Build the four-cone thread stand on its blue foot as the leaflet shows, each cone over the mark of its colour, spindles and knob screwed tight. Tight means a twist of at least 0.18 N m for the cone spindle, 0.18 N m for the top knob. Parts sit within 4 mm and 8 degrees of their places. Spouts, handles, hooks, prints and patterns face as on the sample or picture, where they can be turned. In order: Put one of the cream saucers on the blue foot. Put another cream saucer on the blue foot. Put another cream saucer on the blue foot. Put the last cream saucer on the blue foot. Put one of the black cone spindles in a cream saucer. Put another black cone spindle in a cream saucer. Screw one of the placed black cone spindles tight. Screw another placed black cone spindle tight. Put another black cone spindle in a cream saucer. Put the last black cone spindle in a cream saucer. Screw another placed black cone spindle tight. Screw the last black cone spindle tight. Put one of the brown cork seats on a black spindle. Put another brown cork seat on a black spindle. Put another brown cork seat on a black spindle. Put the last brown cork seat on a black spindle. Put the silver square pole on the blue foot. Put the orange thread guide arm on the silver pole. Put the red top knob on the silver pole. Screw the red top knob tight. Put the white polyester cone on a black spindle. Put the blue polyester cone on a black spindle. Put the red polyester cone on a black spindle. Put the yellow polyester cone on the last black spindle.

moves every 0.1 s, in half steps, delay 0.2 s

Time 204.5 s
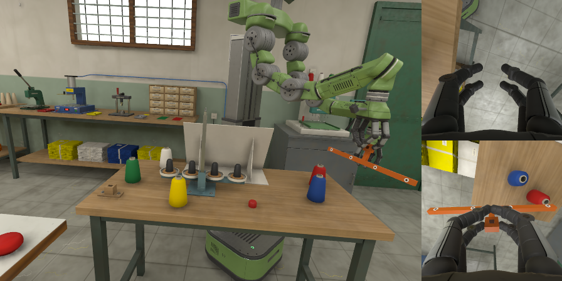C514 R641541435500600500478500597000t519493643i518504642m482519646r482481646e593499493 L700583508500600500597500524032t519524647i518476647m482476647r482524647e654510570

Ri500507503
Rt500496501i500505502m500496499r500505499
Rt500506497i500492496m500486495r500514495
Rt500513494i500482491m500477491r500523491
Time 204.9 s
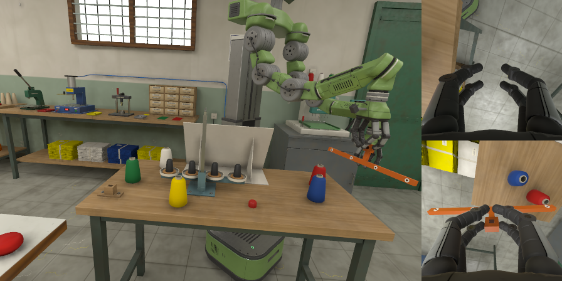C514 R641541435500600500478500597006t519488645i518510645m482520646r482479646e593499493 L700583508500600500597500524032t519524647i518476647m482476647r482524647e654510570

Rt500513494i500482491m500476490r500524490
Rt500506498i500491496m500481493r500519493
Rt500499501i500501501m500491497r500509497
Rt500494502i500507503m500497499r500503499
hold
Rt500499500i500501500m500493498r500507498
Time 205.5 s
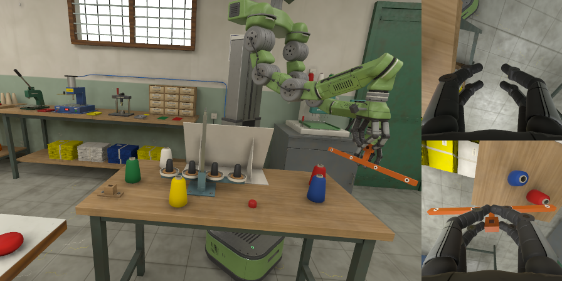C514 R641541435500600500478500597000t519491644i518506643m482520646r482480646e593499493 L700583508500600500597500524032t519524647i518476647m482476647r482524647e654510570

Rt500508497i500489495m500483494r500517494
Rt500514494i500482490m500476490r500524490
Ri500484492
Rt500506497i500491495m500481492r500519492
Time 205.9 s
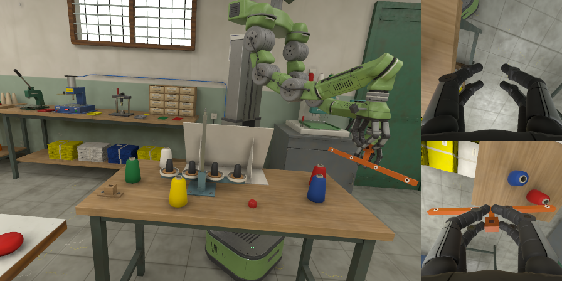C514 R641541435500600500478500597000t519493643i518504642m482519646r482481646e593499493 L700583508500600500597500524032t519524647i518476647m482476647r482524647e654510570

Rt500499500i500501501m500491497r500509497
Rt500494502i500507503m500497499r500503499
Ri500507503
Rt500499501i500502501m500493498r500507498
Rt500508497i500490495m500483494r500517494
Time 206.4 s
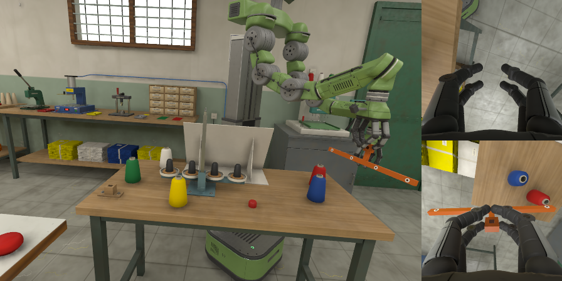C514 R641541435500600500478500597001t519490644i518508644m482520646r482480646e593499493 L700583508500600500597500524032t519524647i518476647m482476647r482524647e654510570

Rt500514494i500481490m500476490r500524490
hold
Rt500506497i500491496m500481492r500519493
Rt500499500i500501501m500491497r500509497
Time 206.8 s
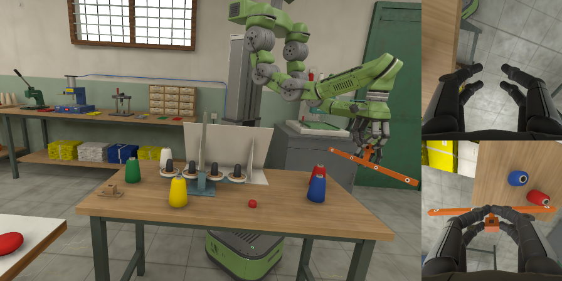C514 R641541435500600500478500597000t519493643i518504642m482519646r482481646e593499493 L700583508500600500597500524032t519524647i518476647m482476647r482524647e654510570

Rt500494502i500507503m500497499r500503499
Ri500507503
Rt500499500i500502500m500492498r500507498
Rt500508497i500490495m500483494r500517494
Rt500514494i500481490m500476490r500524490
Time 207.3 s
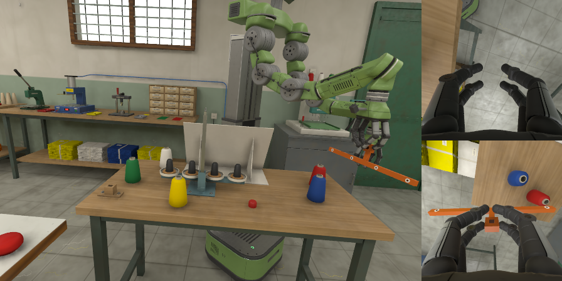C514 R641541435500600500478500597005t519488645i518510645m482520646r482480646e593499493 L700583508500600500597500524032t519524647i518476647m482476647r482524647e654510570

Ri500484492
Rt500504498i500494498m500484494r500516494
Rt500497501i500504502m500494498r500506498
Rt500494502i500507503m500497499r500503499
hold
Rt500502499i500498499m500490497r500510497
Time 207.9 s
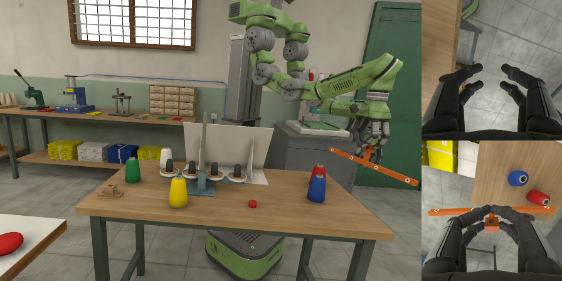C514 R641541435500600500478500597000t519492644i518505643m482519646r482480646e593499493 L700583508500600500597500524032t519524647i518476647m482476647r482524647e654510570

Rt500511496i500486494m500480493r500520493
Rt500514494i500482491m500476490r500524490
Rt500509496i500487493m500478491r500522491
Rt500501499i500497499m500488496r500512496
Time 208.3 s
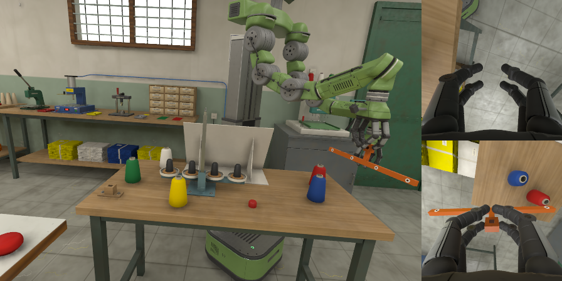C514 R641541435500600500478500597000t519493643i518505643m482519646r482481646e593499493 L700583508500600500597500524032t519524647i518476647m482476647r482524647e654510570

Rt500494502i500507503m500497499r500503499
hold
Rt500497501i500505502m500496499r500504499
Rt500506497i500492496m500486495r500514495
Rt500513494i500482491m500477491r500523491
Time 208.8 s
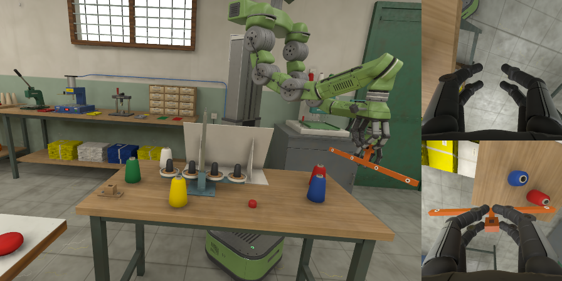C514 R641541435500600500478500597006t519488645i518510645m482520646r482480646e593499493 L700583508500600500597500524032t519524647i518476647m482476647r482524647e654510570

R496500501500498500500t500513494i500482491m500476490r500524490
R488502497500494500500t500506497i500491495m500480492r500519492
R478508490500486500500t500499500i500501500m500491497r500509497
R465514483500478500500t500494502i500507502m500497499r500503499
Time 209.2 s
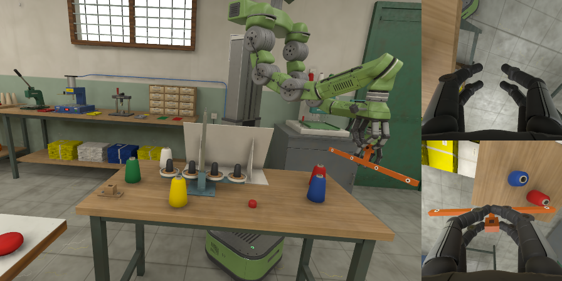C514 R640541435500600500476500597000t519493643i518504642m482519646r482481646e593499493 L700583508500600500597500524032t519524647i518476647m482476647r482524647e654510570

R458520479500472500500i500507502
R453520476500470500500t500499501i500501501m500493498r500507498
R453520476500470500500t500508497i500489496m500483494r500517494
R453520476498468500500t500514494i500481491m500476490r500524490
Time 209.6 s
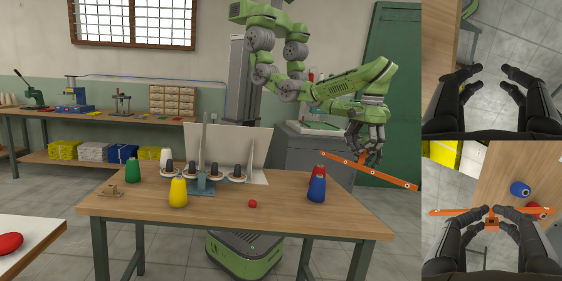C514 R632545430500600501459499591005t519488645i518510644m482520646r482480646e589500492 L700583508500600500597500524032t519524647i518476647m482476647r482524647e654510570

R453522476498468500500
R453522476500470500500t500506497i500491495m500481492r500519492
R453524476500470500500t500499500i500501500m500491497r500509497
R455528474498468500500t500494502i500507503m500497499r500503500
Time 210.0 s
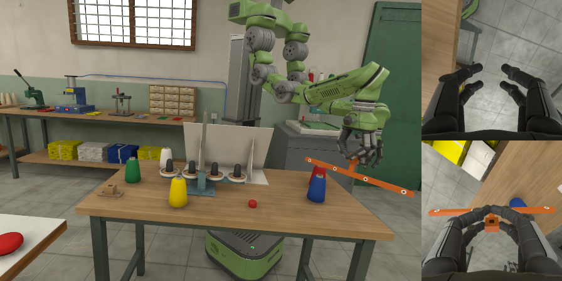C514 R623550425500600501439500580000t519493643i518504642m482519646r482481646e584502490 L700582508500600500597500524032t519524647i518476647m482476647r482524647e654510570

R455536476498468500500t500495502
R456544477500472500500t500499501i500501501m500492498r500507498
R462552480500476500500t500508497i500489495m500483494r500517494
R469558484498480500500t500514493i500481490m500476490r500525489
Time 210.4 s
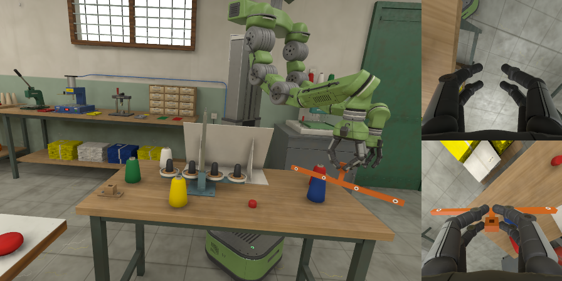C514 R613558419500600501424500564005t519488645i518510645m482520646r482479647e580503488 L700582508500600500597500524032t519524647i518476647m482476647r482524647e654510570

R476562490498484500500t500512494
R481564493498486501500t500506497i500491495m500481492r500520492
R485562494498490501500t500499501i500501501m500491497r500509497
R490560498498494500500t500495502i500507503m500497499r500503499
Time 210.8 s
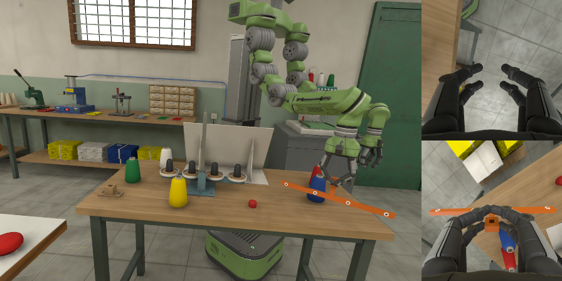C514 R609569416500600501417500555000t519493643i518504642m482519646r482481646e578505487 L700582508500600500597500524032t519524647i518476647m482476647r482524647e654510570

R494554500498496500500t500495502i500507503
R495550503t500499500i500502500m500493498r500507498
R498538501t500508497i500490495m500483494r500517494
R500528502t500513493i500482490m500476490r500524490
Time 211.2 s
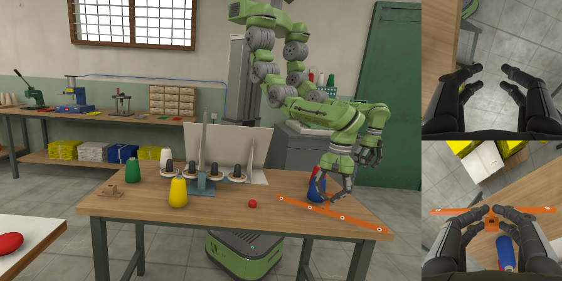C514 R606583415499600500414500551005t519489645i518510645m482520646r482480646e578507485 L700582508500600500597500524032t519524647i518476647m482476647r482524647e654510570

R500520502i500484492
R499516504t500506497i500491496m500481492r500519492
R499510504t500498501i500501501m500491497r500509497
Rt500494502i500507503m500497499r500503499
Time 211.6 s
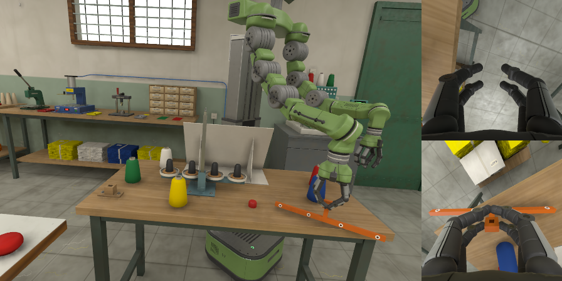C514 R606589414499600500414500551000t519493643i518504642m482519646r482481646e578506484 L700583508500600500597500524032t519524647i518476647m482476647r482524647e654510570

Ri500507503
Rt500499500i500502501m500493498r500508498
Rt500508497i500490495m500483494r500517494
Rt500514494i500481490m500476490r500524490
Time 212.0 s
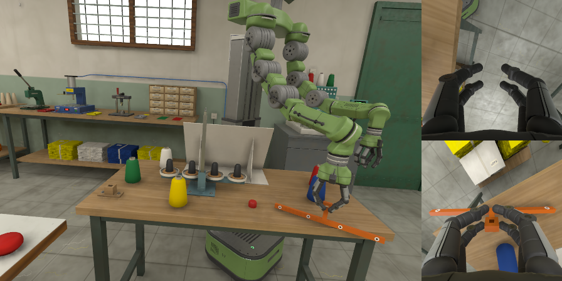C514 R606589414500600500414500551006t519488645i518510645m482520646r482479646e578506484 L700582508500600500597500524032t519524647i518476647m482476647r482524647e654510570

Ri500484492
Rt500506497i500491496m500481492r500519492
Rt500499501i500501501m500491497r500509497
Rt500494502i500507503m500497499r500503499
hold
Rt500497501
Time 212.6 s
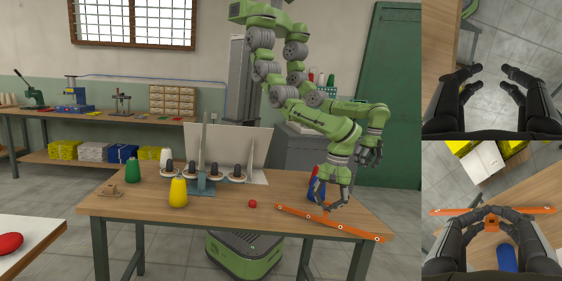C514 R606589414500600500414500551000t519491644i518506643m482520646r482480646e578506484 L700582508500600500597500524032t519524647i518476647m482476647r482524647e654510570

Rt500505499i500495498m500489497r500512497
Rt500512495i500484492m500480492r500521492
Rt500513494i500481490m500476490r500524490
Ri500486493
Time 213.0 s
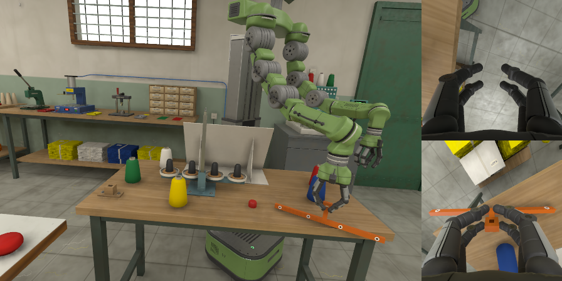C514 R606589414500600500414500551000t519493644i518506643m482520646r482481646e578506484 L700582508500600500597500524032t519524647i518476647m482476647r482524647e654510570

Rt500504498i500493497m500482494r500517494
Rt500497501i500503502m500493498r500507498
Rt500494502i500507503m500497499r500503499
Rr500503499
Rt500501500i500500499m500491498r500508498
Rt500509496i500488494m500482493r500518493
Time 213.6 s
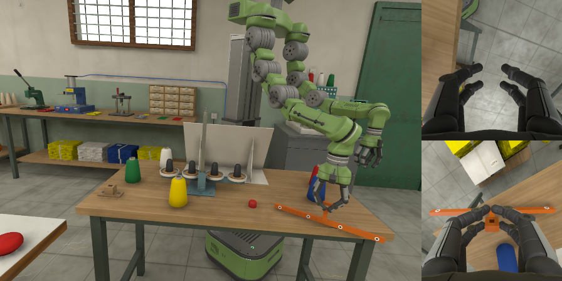C514 R606589414500600500414500551005t519489645i518509645m482520646r482480646e578506484 L700582508500600500597500524032t519524647i518476647m482476647r482524647e654510570

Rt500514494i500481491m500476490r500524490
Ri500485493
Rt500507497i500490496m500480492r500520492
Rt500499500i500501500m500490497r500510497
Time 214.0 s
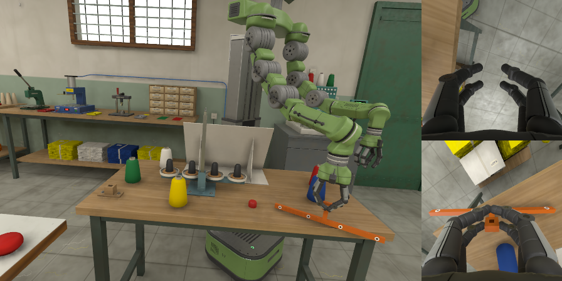C514 R606589414500600500414500551000t519493643i518504642m482519646r482481646e578506484 L700582508500600500597500524032t519524647i518476647m482476647r482524647e654510570

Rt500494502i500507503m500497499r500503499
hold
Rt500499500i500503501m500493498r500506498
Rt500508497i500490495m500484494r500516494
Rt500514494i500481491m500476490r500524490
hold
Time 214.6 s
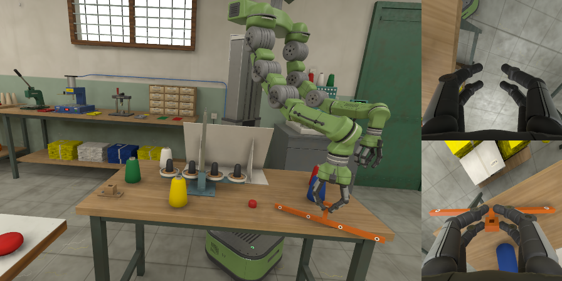C514 R606589414500600500414500551001t519491644i518508644m482520646r482480646e578506484 L700582508500600500597500524032t519524647i518476647m482476647r482524647e654510570

Rt500507497i500490495m500480492r500520492
Rt500499500i500501500m500490497r500510497
Rt500494502i500507503m500497500r500503500
Rm500497499r500503499
Rt500499501i500502501m500493498r500506498
Rt500508497i500490496m500484494r500516494
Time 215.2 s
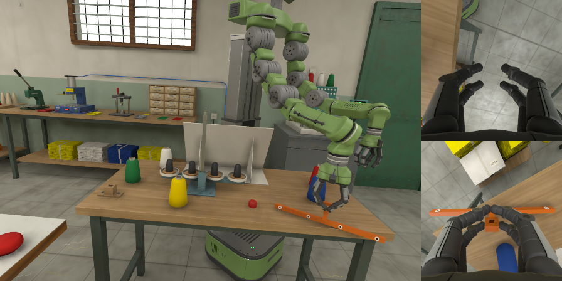C514 R606589414500600500414500551001t519490644i518508644m482520647r482480646e578506484 L700582508500600500597500524032t519524647i518476647m482476647r482524647e654510570

Rt500514493i500481490m500476489r500524489
R504500509t500512494i500484491r500524490
R508502517t500505497i500493496m500483493r500517493
R512502526t500497501i500503501m500493498r500507498
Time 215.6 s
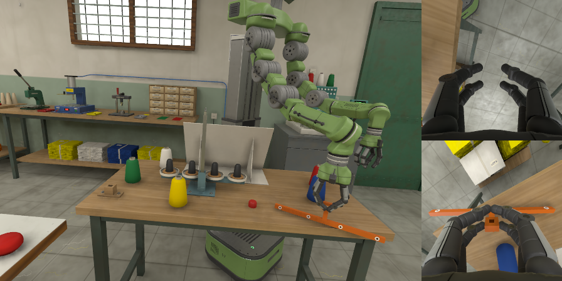C514 R606589414500600500414500551000t519493643i518504642m482519646r482481646e578507484 L700582508500600500597500524032t519524647i518476647m482476647r482524647e654510570

R515502531t500494502i500507503m500497499r500503499
R516504533498500501500
R516508533493500504500t500501499i500499499m500491497r500509497
R516512533493500504500t500510496i500487494m500481493r500519493
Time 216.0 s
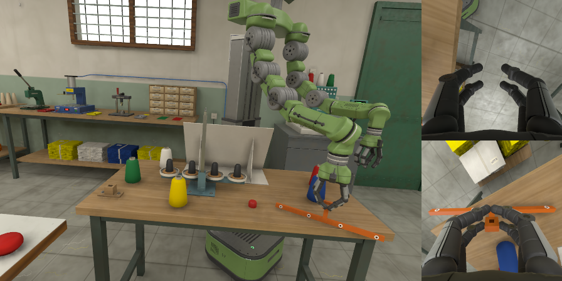C514 R609590418500600500414500551000t519491644i518507643m482520646r482480646e579509488 L700582508500600500597500524032t519524647i518476647m482476647r482524647e654510570

R516514533493498504500t500514494i500482490m500476490r500524490
R517518531493500504500i500486493r500523491
R515520531492500506500t500505498i500493497m500483494r500517494
R513522528492500506500t500497501i500503501m500493498r500507498
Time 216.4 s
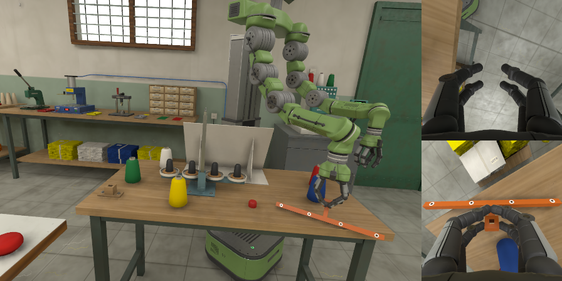C514 R613592425497600494414500551000t519493643i518505642m482519645r482480645e579514496 L700582508500600500597500524032t519524647i518476647m482476647r482524647e654510570

R514522526491500504500t500494502i500507503m500497500r500503500
R513524524491500504500
R511526523491500504500t500501500i500499500m500491497r500510497
R508522517493500504500t500509496i500487494m500481493r500519493
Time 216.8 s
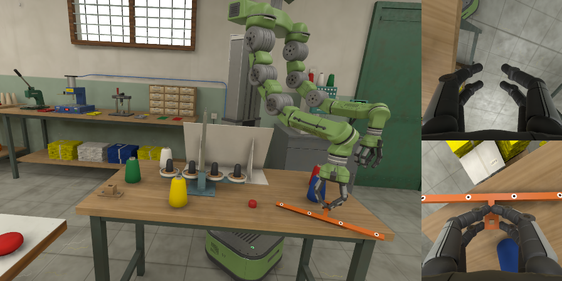C514 R616596429493599489414500551000t519491644i518507643m482520646r482480646e580516500 L700583508500600500597500524032t519524647i518476647m482476647r482524647e654510570

R505518512495500503500t500514494i500481491m500476490r500524490
R502514507i500485492
R500512506t500505498i500493497m500483494r500517494
R501508504t500497501i500503501m500493498r500507498
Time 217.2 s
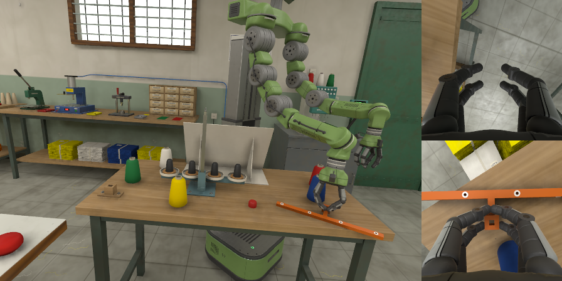C514 R617601433490598484414500551000t519493643i518504642m482519646r482480646e580518503 L700582508500600500597500524032t519524647i518476647m482476647r482524647e654510570

R501506504t500494502i500507503m500497499r500503499
R500504502
Rt500501500i500499500m500491497r500509497
Rt500510496i500490495m500481493r500519493
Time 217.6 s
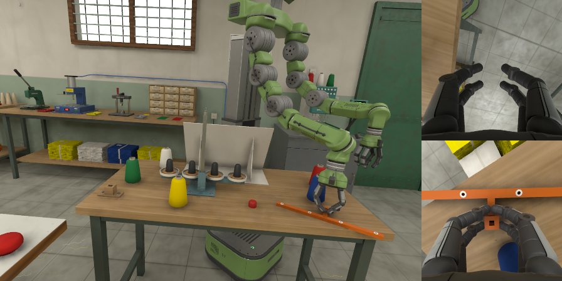C514 R618604433490598484414500551001t519489645i518507643m482520646r482480646e581518503 L700582508500600500597500524032t519524647i518476647m482476647r482524647e654510570

Rt500514494i500484492m500476490r500524490
hold
Rt500506497i500491496m500481493r500519493
Rt500509495i500487493m500477490r500523490
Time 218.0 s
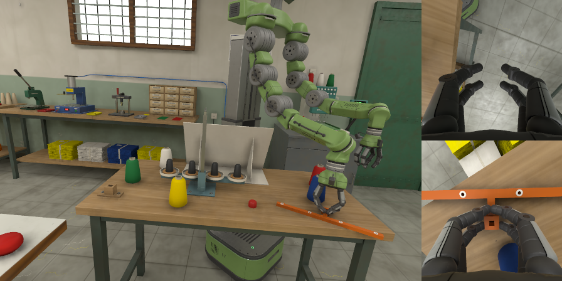C514 R618604433490598484414500551000t519493643i518504642m482519646r482481646e581518503 L700583508500600500597500524032t519524647i518476647m482476647r482524647e654510570

R499498504
hold
Rt500508496i500488494m500478491r500522491
Rt500500499i500498499m500486495r500513495
Rt500487502i500513503m500500499r500500499
Rt500481503i500522504m500507501r500493501
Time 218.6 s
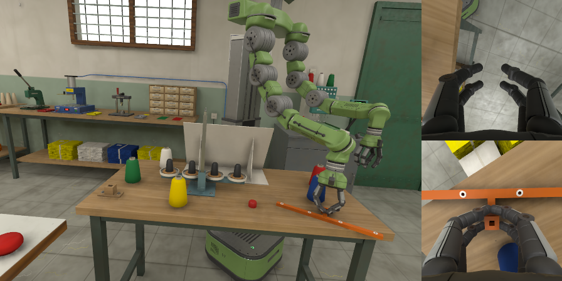C514 R618604434490598484414500551000t519493643i518504642m482519646r482481646e581518503 L700582508500600500597500524032t519524647i518476647m482476647r482524647e654510570

Rt500483503i500522504m500508501r500492501
Ri500518503m500508501r500492501
Ri500507501m500504500r500497500
Ri500502500m500501500
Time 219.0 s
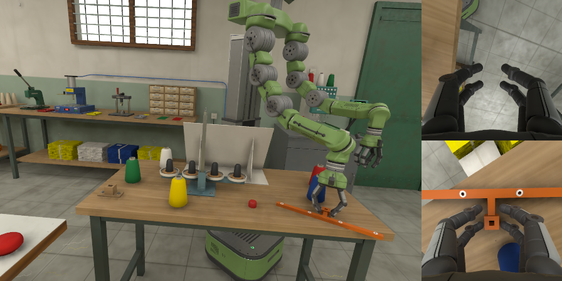C514 R618604434490598484414500551035t519474646i518525646m482526647r482473647e581518503 L700583508500600500597500524032t519524647i518476647m482476647r482524647e654510570

hold
Ri500499500
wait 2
R498500500
R498500500502500499500
R498498500507500496500
R498500500512500493500
R499500498517500490500
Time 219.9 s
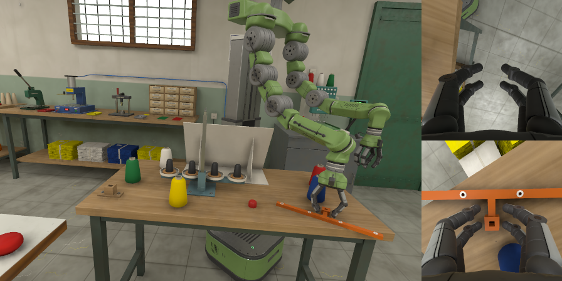C514 R618604433491598485414500551037t519473647i518527647m482527647r482473646e581517502 L700582508500600500597500524032t519524647i518476647m482476647r482524647e654510570

R497502497518500488500
R497500497517500490500
R496502499513500491500
R498500500508500494500
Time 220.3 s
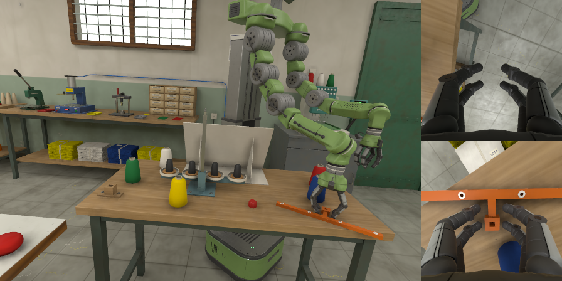C514 R617605433498600497414500551037t519473647i518527647m482527647r482473646e581514496 L700583508500600500597500524032t519524647i518476647m482476647r482524647e654510570

hold
hold
Rt500501500i500499500m500499500
Rt500505500i500495500m500495500r500504500
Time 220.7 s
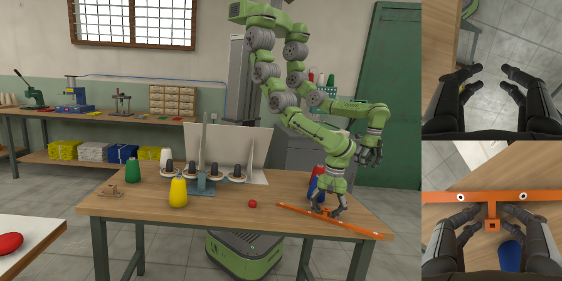C514 R617605433501600502414500551037t519473647i518527646m482527647r482473646e581513494 L700582508500600500597500524032t519524647i518476647m482476647r482524647e654510570

hold
R499500504t500505500m500495500r500504500
Rt500505500i500495500m500495500r500504500
Rt500505500m500495500r500504500
R500500502502500500500t500505500i500496500m500495500r500504500
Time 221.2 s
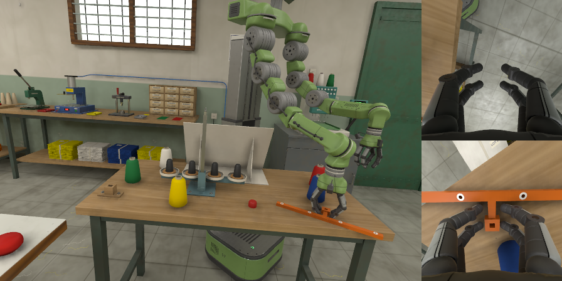C514 R617605433501600502414500551028t519478647i518523646m482523647r482476646e581513494 L700582508500600500597500524032t519524647i518476647m482476647r482524647e654510570

Rt500505500i500496500m500499500r500499500
Rt500505500i500496500r500499500
Rt500505500i500496500
Rt500505500i500496500
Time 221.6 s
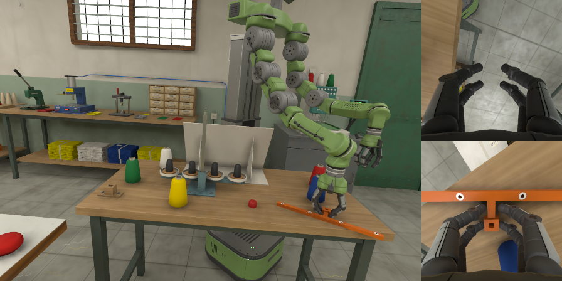C514 R618605432501600502414500551019t519483647i518518646m482520647r482478647e582513493 L700582508500600500597500524032t519524647i518476647m482476647r482524647e654510570

Rt500501500i500496500
Ri500495500
Rt500507497i500493497m500490497r500508498
Rt500515494i500483492m500479492r500520493
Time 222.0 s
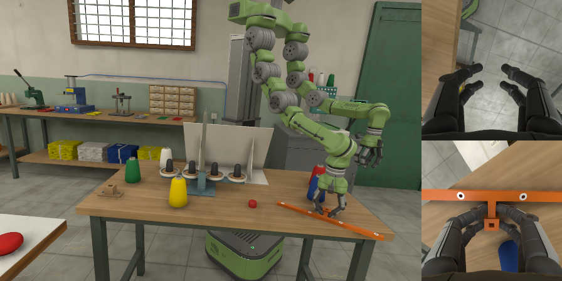C514 R618605432501600502414500551011t519486647i518514647m482520647r482477647e581513493 L700582508500600500597500524032t519524647i518476647m482476647r482524647e654510570

Rt500522489i500474486m500471486r500529487
Ri500474486m500471486r500529487
hold
Ri500473486r500527488
hold
R499500504
hold
R499502504
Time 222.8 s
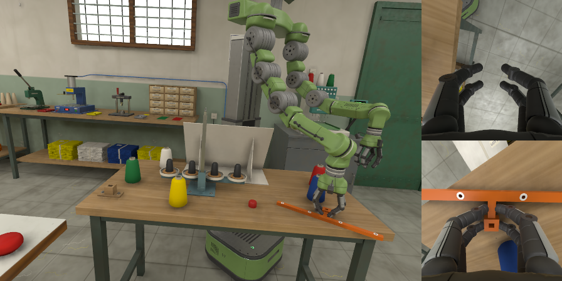C514 R617606432501600502414500551007t519489646i518513646m482518646r482480646e581513493 L700582508500600500597500524032t519524647i518476647m482476647r482524647e654510570

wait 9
R497492503 L500498502
R499480504500502500500 L500496502
R501458502500510500500 L500494502
R505442503500518500500 L499492504
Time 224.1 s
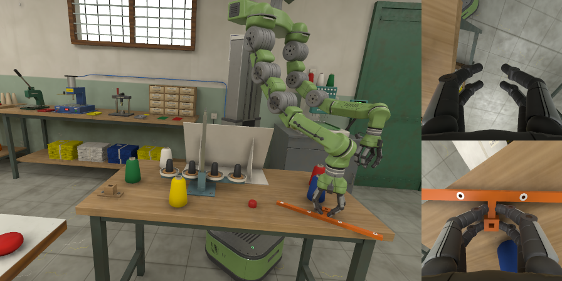C514 R617604433501600502414500552007t519489646i518513646m482518646r482480646e581513494 L700582508500600500597500524032t519524647i518476647m482476647r482524647e654510570

R511432505500528500500 L499488504
R517430506500534500500 L499486504
R525428508500538500500 L500484502
R531426508500540500500 L500484502
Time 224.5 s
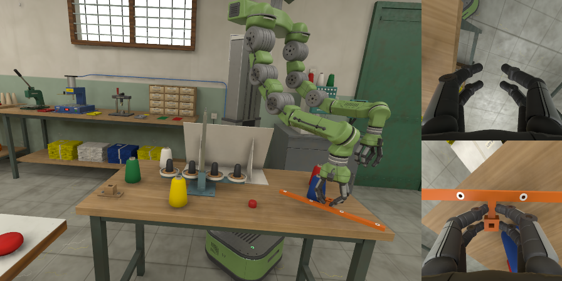C514 R619592433502600502425500566007t519489646i518513646m482518646r482480646e580514498 L700580508500600500597500524032t519524647i518476647m482476647r482524647e654510571

R535424509500538500500 L500480502
R534422511500538500500 L500478502
R532422512500538502500 L500478502
R531418510501538502500 L497478503
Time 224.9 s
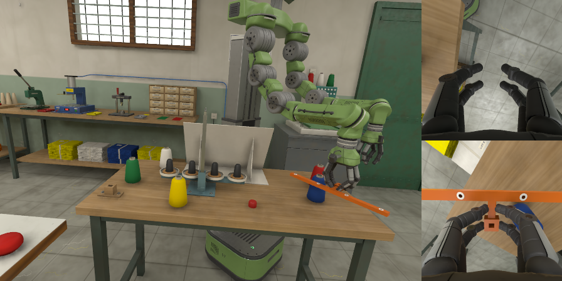C514 R626577435502600501446500584007t519489646i518513646m482518646r482480646e582513499 L700577508500600500597500524032t519524647i518476647m482476647r482524647e653509571

R531414510502538500500 L497478503
R532412510500538500500 L500480502
R532412510500538500500 L500482502
R533410508500538500500 L500486502
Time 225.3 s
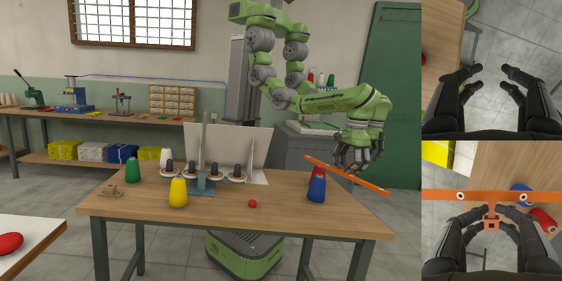C514 R633560437502600500471500596007t519489646i518513646m482518646r482480646e585509498 L700573508500600499597500524032t519524647i518476647m482476647r482524647e653508571

R532410510502538500500 L500490502
R532408510502538500500 L500490502
R532406510500538500500
R532404510500540500500
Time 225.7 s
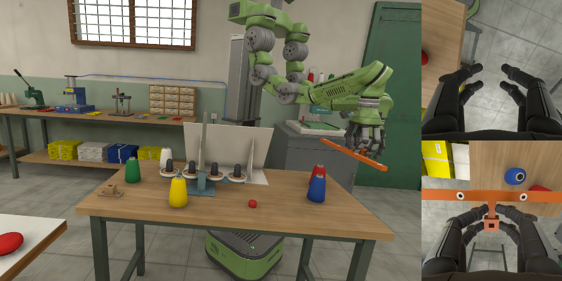C514 R640541439502600500498500600007t519489646i518513646m482518646r482480646e591501496 L700570508500600500597500524032t519524647i518476647m482476647r482524647e653508571

R534404513502540500500 L499498504
R534404511502538500500
R534406513500536502500
R530408512500536502500
